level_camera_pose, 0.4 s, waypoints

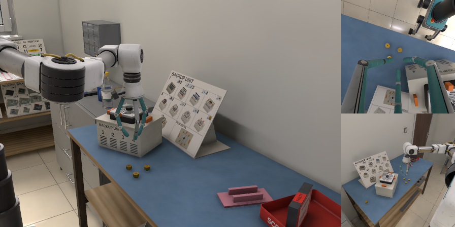R -133 502 1140, -1 100 0, -34 0 94, 34, tips 0 -24 199, 20 12 200, -21 12 200. Base. Camera 1463, 0 35 94, 100 -1 0
R467625535499600500466500594034t500500500i500500500m500500500 B500500500

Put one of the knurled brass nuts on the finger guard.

R470649519500600500505500600034
